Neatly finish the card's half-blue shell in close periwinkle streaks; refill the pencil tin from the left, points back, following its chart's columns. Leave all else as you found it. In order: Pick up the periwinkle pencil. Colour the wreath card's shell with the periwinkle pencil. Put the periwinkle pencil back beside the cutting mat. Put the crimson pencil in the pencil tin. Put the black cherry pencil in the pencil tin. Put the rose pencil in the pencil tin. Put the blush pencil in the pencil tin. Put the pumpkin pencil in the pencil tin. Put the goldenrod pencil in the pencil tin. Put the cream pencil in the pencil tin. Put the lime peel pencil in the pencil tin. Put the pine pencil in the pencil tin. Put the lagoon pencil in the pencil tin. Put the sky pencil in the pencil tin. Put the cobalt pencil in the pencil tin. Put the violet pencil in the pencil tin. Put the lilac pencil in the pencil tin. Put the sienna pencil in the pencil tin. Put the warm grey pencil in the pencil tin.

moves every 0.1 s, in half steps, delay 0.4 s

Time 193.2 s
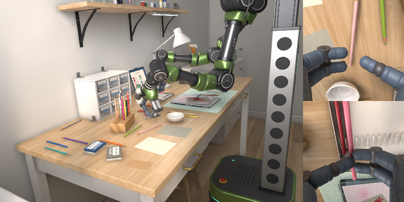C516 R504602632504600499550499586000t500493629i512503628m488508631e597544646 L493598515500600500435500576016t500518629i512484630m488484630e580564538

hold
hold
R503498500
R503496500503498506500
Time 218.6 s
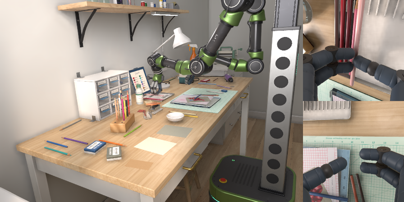C516 R554594654458591504541515590017t500482629i512517630m488516630e664567641 L501606638482593468548536580000t500508629i512493630m488493630e565553582

L501514499
L501508499
L501504499t500490494i500509494m500509494
Lt500497498i500503498m500503498
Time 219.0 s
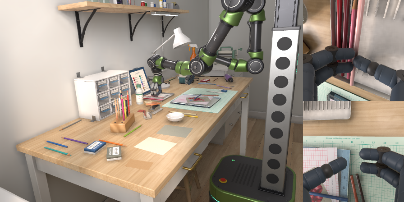C516 R554594654458591504541515590017t500482629i512517630m488516630e664567641 L500609638483593468547536580000t500508629i512493630m488493630e565553582

Lt500501500i500499500m500499500
Lt500502500i500498500m500498500
Lt500508501i500492501m500492501
Li500493501m500493501
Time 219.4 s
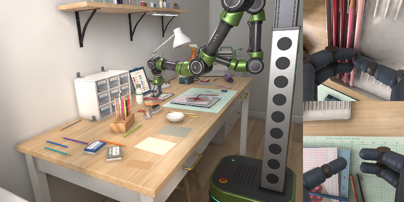C516 R554594654458591504541515590017t500482629i512517630m488516630e664567641 L500611638483593468547536581000t500508629i512493630m488493630e565553582

hold
hold
hold
hold
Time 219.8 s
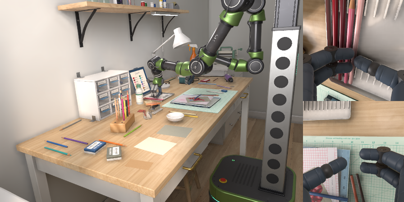C516 R554594654458591504541515590017t500482629i512517630m488516630e664567641 L500611638483593468547536581005t500512629i512490630m488489630e565553582

L502488493503504500500
L505478485506510503500t500503500i500497500m500497500
L507460463511522509500
L511448439515536516500
L514438413521552525500
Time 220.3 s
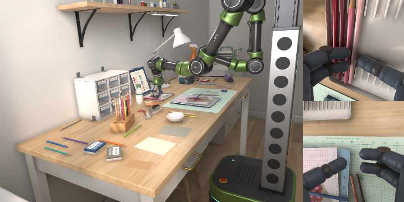C516 R554594654458591504541515590017t500482629i512517630m488516630e664567641 L500611638483593469547536580011t500515629i512486631m488486631e565553582

L517436396522566532500
L516440386517572539500
L516448383512574541500
L513458386502574542500
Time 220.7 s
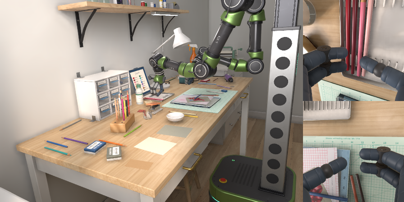C516 R554594654458591504540515590017t500482629i512517630m488516630e664567641 L501603630471594480558534574017t500518629i512484631m488483631e573559573

L511464387495572544500
L508472390486568544500
L506476390479566542500
L501482391471564539500
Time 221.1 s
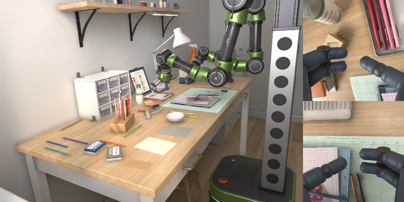C516 R554594654458591504540515590017t500482629i512517630m488516630e664567641 L503594612448585506576543549017t500518629i512483631m488483631e589566557

L499486391462562536500
L496490391455562531500
L493492388450560528500
L489496387444560523500
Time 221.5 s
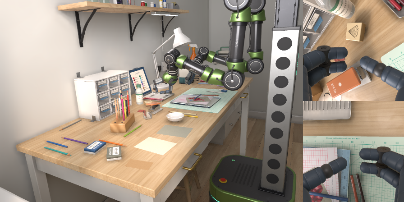C516 R554594654458591504540515590017t500482629i512517630m488516630e664567641 L504590594434572521575565513017t500518629i512483631m488483631e603567548

L486498386439558517500
L480502386436556508500
L476504385433556503500
L469506383434556494500
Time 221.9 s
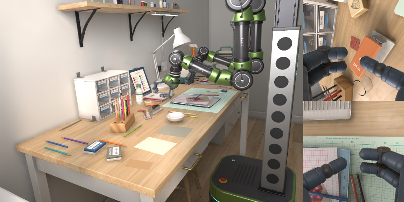C516 R554594654458591504541515590017t500482629i512517630m488516630e664567641 L502588575431567527560574471017t500518629i512483631m488483631e610566547

L468508382435558487500
L461508380438558481500
L458512380441558476500
L451514379448560472500
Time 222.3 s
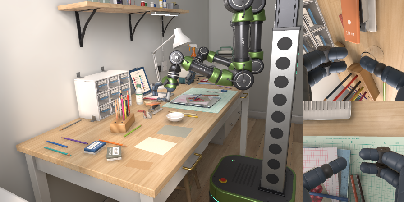C516 R554594654458591504541515590017t500482629i512517630m488516630e664567642 L499589556438574524541557429017t500518629i512483631m488483631e608567548

L444516377453560468500
L438516374460562464500
L433516371466562464500
L424518368474564464500
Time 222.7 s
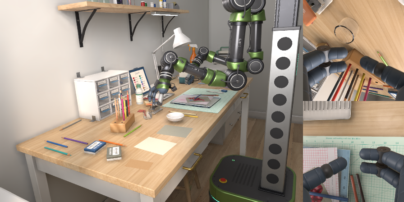C516 R554594654458591504541515590017t500482629i512517630m488516630e664567641 L493592537455588516518526405017t500518629i512483631m488483631e596567548

L417520364481562463500
L410520362488558467500
L406520363494552470500
L404520370496542479500
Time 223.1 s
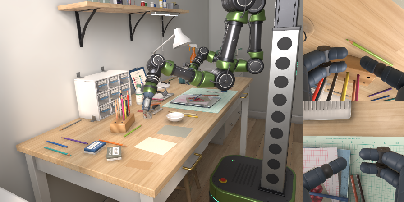C516 R554594654458591504541515590017t500482629i512517630m488516630e664567641 L483595515479597509486506401017t500518629i512483631m488483631e579564544

L408520383499530484500
L420518405
L437518428
L456516454
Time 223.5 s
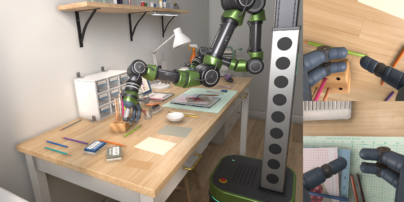C516 R554594654458591504541515590017t500482629i512517630m488516630e664567641 L469599493501600508457508410017t500518629i512483631m488483631e557554533

L472514474
L488508490
hold
L500500500
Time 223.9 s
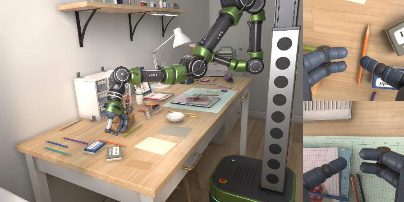C516 R554594654458591504541515590017t500482629i512517630m488516630e664567641 L458603479505600508451510413017t500518629i512483631m488483631e543542523

hold
L501498501
hold
hold
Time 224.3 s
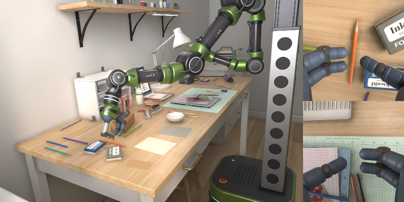C516 R554594654458591504541515590017t500482629i512517630m488516630e664567641 L456605477505600508451509413017t500518629i512483631m488483631e541540522

hold
L503496503
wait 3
L503510503500502500500
L503522503
L503532503
L503534503
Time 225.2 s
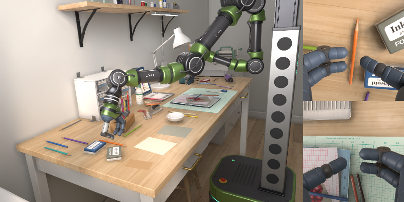C516 R554594654458591504541514590017t500482629i512517630m488516630e664567641 L456604477504600508451509413017t500518629i512483631m488483631e541540523

L503528503
L503520503
L503510500
L503506500
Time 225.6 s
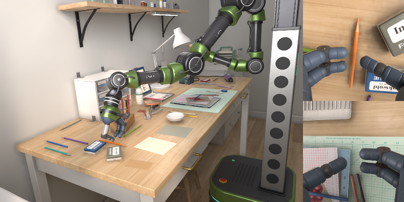C516 R554594654458591504541515590017t500482629i512517630m488516630e664567641 L456608478505600508451509414017t500518629i512483631m488483631e541540522

hold
hold
hold
Lt500496500i500504500m500504500
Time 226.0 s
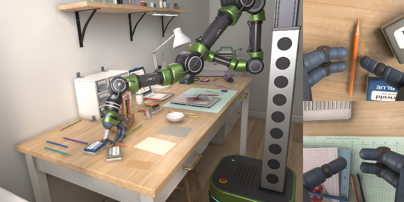C516 R554594654458591504541515590017t500482629i512517630m488516630e664567641 L456612478505600508451509414017t500518629i512483631m488483631e540539522

Lt500495500i500505500m500505500
Li500505500m500505500
Lt500495500i500505500m500505500
Lt500495500i500505500m500505500
Lt500495500i500505500m500505500
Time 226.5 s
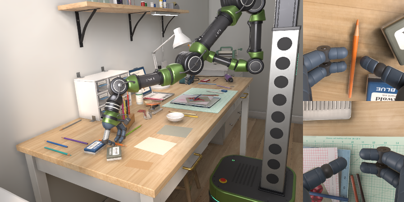C516 R554594654458591504541514590017t500482629i512517630m488516630e664567641 L456612478505600508451509413014t500516629i512485631m488485631e540539522

Lt500495500i500505500m500505500
Lt500498499i500502499m500502499
Lt500498498i500502498m500502498
L503500500t500496498i500504497m500504497
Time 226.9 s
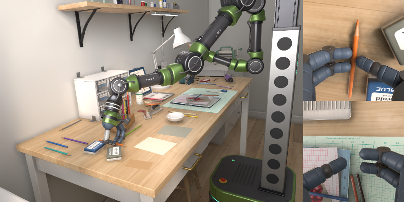C516 R554594654458591504541514590017t500482629i512517630m488516630e664567641 L456613478505600508451509413002t500510629i512491631m488491631e540539522

L503502500t500496498
Li500505498m500505498
Lt500495498
Lt500495497i500506497
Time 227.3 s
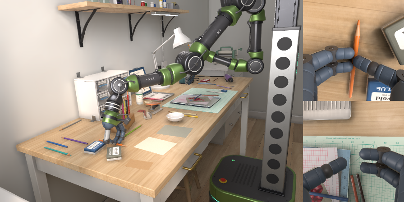C516 R554594654458591504541515590017t500482629i512517630m488516630e664567641 L456612478505600508451509413000t500508629i512492631m488492631e540539522

hold
Lt500493496m500506496
hold
Li500507496m500507496
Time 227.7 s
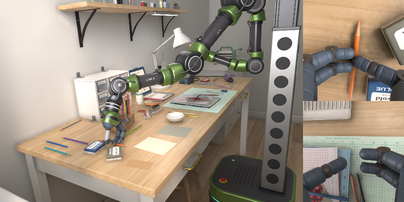C516 R554594654458591504541515590017t500482629i512517630m488516630e664567641 L456612478504600508451509413000t500508629i512493631m488493631e540539522

Lt500492495i500508496
hold
Lt500491494i500508495m500508495
hold
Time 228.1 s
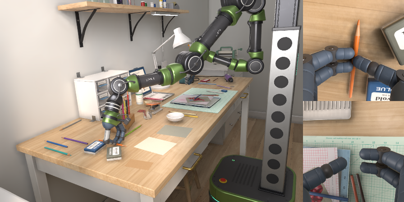C516 R554594654458591504541515590017t500482629i512517630m488516630e664567641 L456612478505600508451509413000t500508629i512493631m488493631e540539522

hold
Lt500490494i500510495m500509495
hold
Lt500489492i500510494m500510494
hold
Lt500488491i500511493m500511493
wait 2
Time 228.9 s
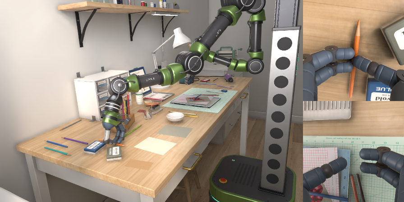C516 R554594654458591504541515590017t500482629i512517630m488516630e664567641 L456612478505600508451509413000t500508629i512493631m488493631e540539522

Lt500486491i500512493m500512493
hold
Lt500486490i500513492m500513492
hold
L503500500
L503496500
L503492500
L503486500
L501478501
L503468503
L504464502
L508464500500500503500
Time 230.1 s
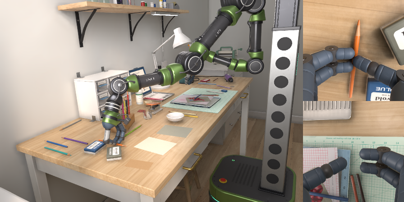C516 R554594654458591504541514590017t500482629i512517630m488516630e664567641 L456612478505600508451509413000t500508629i512493631m488493631e540539522

L521460502498494504500
L542452504496488507500
L569444514494476511500
L595442528492464518500
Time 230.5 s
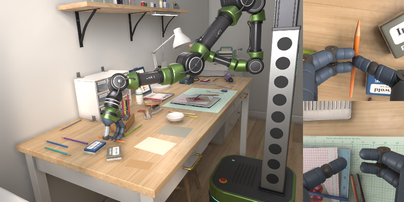C516 R554594654458591504541515590017t500482629i512517630m488516630e664567641 L456607478504600508451509413000t500508629i512493631m488493631e542540523

L612444548491452525500
L620448568492444532500
L617456588496440537500
L606464603500438541500
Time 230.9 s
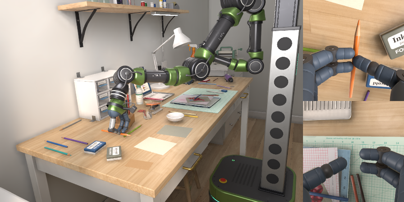C516 R554594654458591504541514590017t500482629i512517630m488516630e664567641 L465599479497600505460503408000t500508629i512493631m488493631e552550527

L593470616507438543500
L582476624513440543500
L570480629522444543500
L560484633527446543500
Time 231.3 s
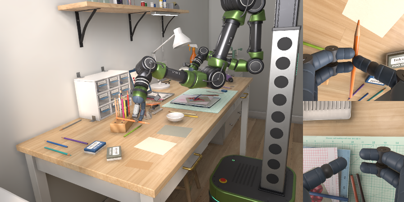C516 R554594654458591504541514590017t500482629i512517630m488516630e664567641 L483591492477597497492495400000t500508629i512493631m488493631e575562539

L550486634534450542500
L542488637540452539500
L533492637546456537500
L528494639550458532500
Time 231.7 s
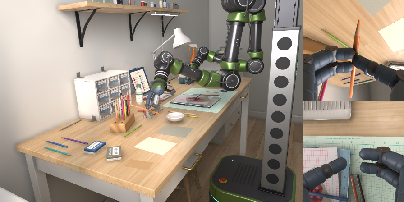C516 R554594654458591504541514590017t500482629i512517630m488516630e664567642 L494587513455589494525506403000t500508629i512493631m488493631e595567548

L522494639554460528500
L518494640559462524500
L512494640562462519500
L508496642563462512500
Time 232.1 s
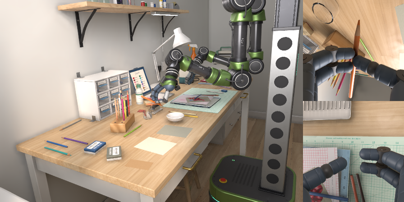C516 R554594654458591504541515590017t500482629i512517630m488516630e664567641 L500585536437578499544535418000t500508629i512493631m488493631e608567549

L503496643564462506500
L502496644562462499500
L498496646560460493500
L495496646557460487500
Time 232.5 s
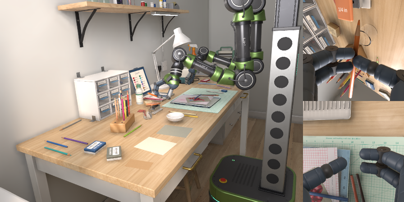C516 R554594654458591504541515590017t500482629i512517630m488516630e664567642 L501584559427568508554564445000t500508629i512493631m488493631e611566547

L492494646553456483500
L489494645550454477500
L488496644545452471500
L485496644539448468500
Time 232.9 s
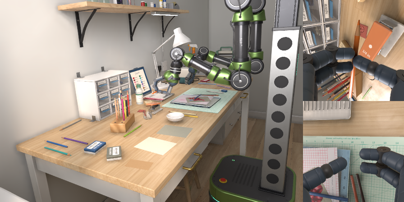C516 R554594654458591504541515590017t500482629i512517630m488516630e664567641 L501583583425565513563576483000t500508629i512493631m488493631e605567547

L484496642531444465500
L482498641525440462500
L481500637518438461500
L481504631511434459500
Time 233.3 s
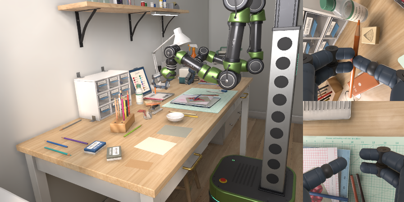C516 R554594654458591504541515590017t500482629i512517630m488516630e664567641 L499583606431572510572566520000t500508629i512493631m488493631e591566555

L483510621502430459500
L486522607494428459500
L494540583490434463500
L500562555487442469500
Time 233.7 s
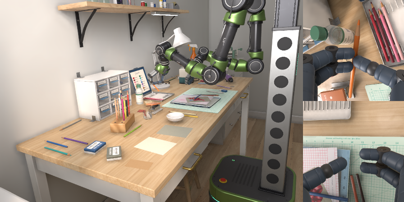C516 R554594654458591504541515590017t500482629i512517630m488516630e664567641 L495584628447585497571547553000t500508629i512493631m488493631e575560570

L503580530489458477500
L505588511492472486500
L504578502496486493500
L504558499
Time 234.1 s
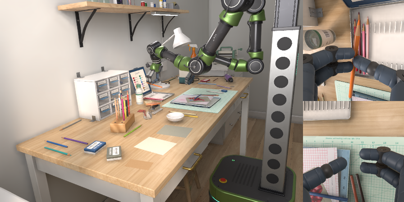C516 R554594654458591504541515590017t500482629i512517630m488516630e664567641 L494590643472593476555536575000t500508629i512493631m488493631e562550586

L501536499
L501518499
hold
hold
